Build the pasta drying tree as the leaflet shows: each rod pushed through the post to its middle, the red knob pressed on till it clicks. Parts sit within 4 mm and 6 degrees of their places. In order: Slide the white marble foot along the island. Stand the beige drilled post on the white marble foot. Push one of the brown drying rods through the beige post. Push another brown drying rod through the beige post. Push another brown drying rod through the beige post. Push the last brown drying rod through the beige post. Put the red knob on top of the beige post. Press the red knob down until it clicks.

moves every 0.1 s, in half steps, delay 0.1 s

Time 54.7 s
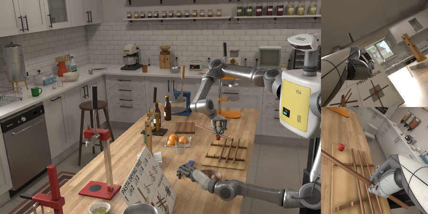C517 R576687710501600500579500561005t517540635i525562636m508562635r489543571e588597757 L522702596434557549552581475000t527411610i525401618m505409620r486416614e649688535

R419482517498446508500
R422488511496446507500e485482481 Lt501498497
R428496502496446507500 Lt500498498
R436502495496446507500 Lt501498497
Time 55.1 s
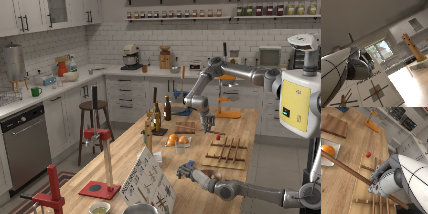C517 R559685714497600496551505586005t517540635i525562636m508562635r489543571e586593755 L522702596434557549552581475000t527411609i525401618m505409620r486416614e649688535

R444508485495446505500 Lt500498498
R449512478495446503500
R457514471495450503500
R465514469495456503500
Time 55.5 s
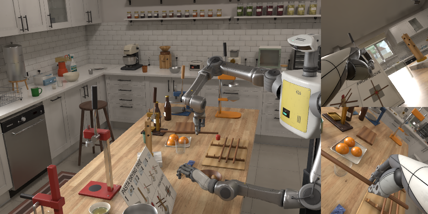C517 R547687711497600491515509598005t517540635i525563636m508562635r489543571e583594752 L522702596434557549552581475000t527412610i525401618m505409620r486416614e649688535

R477510473497466504500
R487506481498478502500
R496502491
R501500496500496502500
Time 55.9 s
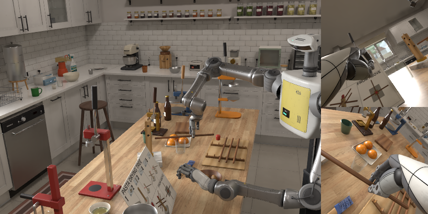C517 R542689706499599488494511599005t517540635i525563636m508562635r489543571e581594750 L522702596434557549552581475000t527412610i525401618m505409620r486416614e649688535

hold
hold
hold
R498496500
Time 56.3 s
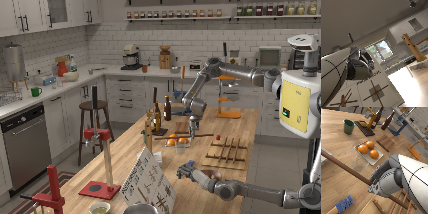C517 R542689706498599488493511599005t517540635i525563636m508562635r489543571e581594750 L522702596434557549552581475000t527412610i525401618m505409620r486416614e649688535

R494496499
R490498498
R488498498500500502500
R486498497
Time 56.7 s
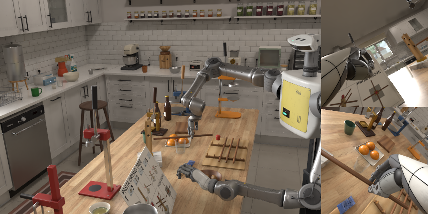C517 R540689706498599488493511599005t517540635i525563636m508562635r489543571e581594750 L522702596434557549552581475000t527412610i525401618m505409620r486416614e649688535

R486498497
R488498498
R492498498
R496496497
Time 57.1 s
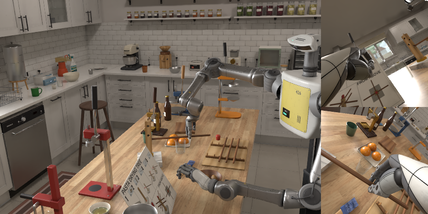C517 R537689706498599488493512599005t517540635i525563636m508562635r489543571e580595749 L522702596434557549552581475000t527412610i525401618m505409620r486416614e649688535

R500496498
hold
R502498498
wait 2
R498498498
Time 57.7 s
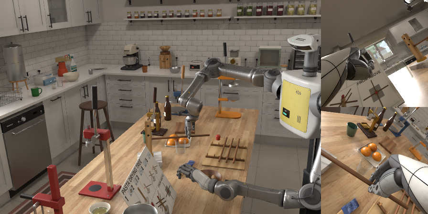C517 R536689706498599488493512599005t517540635i525563636m508562635r489543571e580595749 L522702596434557549552581475000t527412610i525401618m505409620r486416614e649688535

R490498498
R474498497
R456498495
R438498494
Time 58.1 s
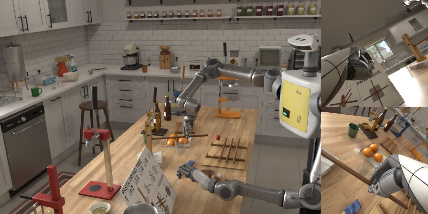C517 R530689705498599488493512599005t517540635i525563636m508562635r489543571e578596746 L522702596434557549552581475000t527412610i525401618m505409620r486416614e649688535

R426498494
R422498493
R420498492e465514448
R418498492
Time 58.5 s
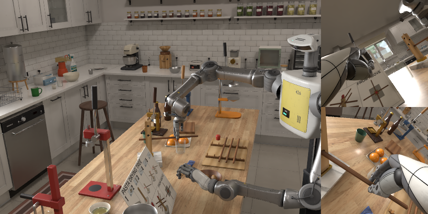C517 R514690704499599488493512599005t517540635i525562636m508562635r489543571e572599739 L521702596434558549552581475000t527412610i525401618m505409620r486416614e649688535

R418498492
R422500493
R424498493
R436498493
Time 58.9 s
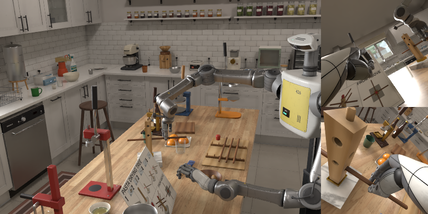C517 R499690704499599488493512599005t517540635i525562636m508562635r489543571e568601731 L522702596434558549552581475000t527412610i525401618m505409620r486416614e649688535

R450498496
R468498498502500502500
R484498499
hold
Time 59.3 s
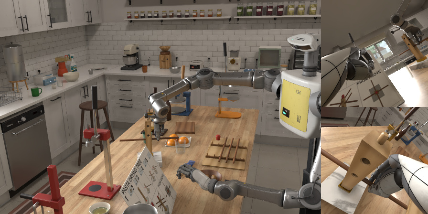C517 R488690703499599488493511599005t517540635i525562636m508562635r489543571e564605721 L522702596434557549552581475000t527412610i525401618m505409620r486416614e649688535

R502496498
L502498498
hold
R502498498
hold
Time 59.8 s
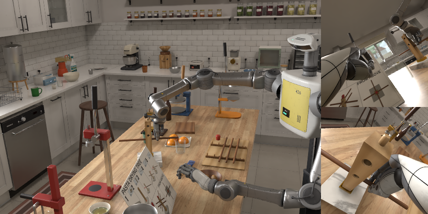C517 R488690703498599489493511599005t517541635i525563636m508562635r489543571e564605721 L522702596434557549552581475000t527412610i525401618m505409620r486416614e649688535

Rt501503499i499494498m499496498
R504494501t500499500i500499500m500499500
Ri500501500m500501500
R504492499
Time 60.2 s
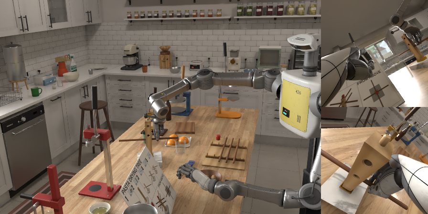C517 R488690703498599489493511599009t516537636i526563636m508562635r489543571e564605721 L521702596434557549552581475000t527412610i525401618m505409620r486416614e649688535

R504492499t500501500i500502500m500501500
R502490498m500501500
R502486498t499496499i500505500m500505500
R504478501t499492498i500507499m500509499
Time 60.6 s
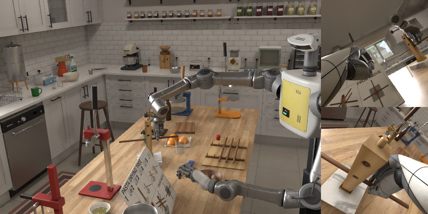C517 R488689703498599489493511599011t516537636i526565636m508565635r489543571e564604721 L522702596434557549552581475000t527412610i525401618m505409620r486416614e649688535

R509468508500502500500t499490498i500509499m499511500
R517458518500508500500t499491499i500509499m499510500
R532456535500518502500t499495500i500505500m499505501
R553462551500532502500i500501500m500501500
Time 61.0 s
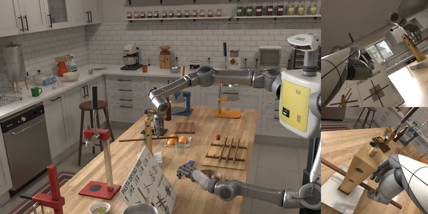C517 R489683705497599489495511599031t515528634i526574635m507576635r489543571e565601724 L521702596434557549552581475000t527412610i525401618m505409620r486416614e649688535

R576474560500542502500m500498500
R597488564500550500500
R611502559500554498500
R619512550501556496500
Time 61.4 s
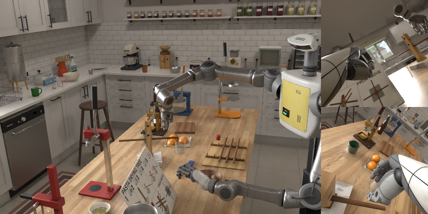C517 R506678718491599490527512596034t514526634i526576635m507576635r489543571e575596742 L522702596434557549552581475000t527412610i525401618m505409620r486416614e649688535

R622518540501556494500
R626524533502556492500
R628528525502554490500
R627530517502554490500e535510540
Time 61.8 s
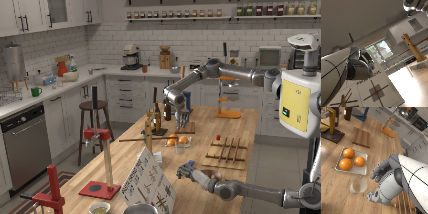C517 R531683726491599495562510578034t514526634i526575635m507576635r489543571e584596754 L522702596434557549552581475000t527412610i525401618m505409620r486416614e649688535

R626532511502554488500e534506535
R626534504503556486500
R623536498503554486500 Lt501497498
R622538489501554484500 Lt501498498
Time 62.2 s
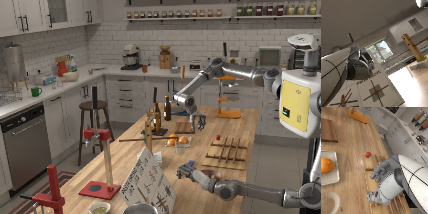C517 R557690728496600500587503549034t514526634i526575635m507576635r489543571e593598762 L522702596434557549552581475000t527412610i525401618m505409620r486416614e649688535

R620538483501554484500
R617538474501554484500
R615538466500554482500
R609540456498554481500
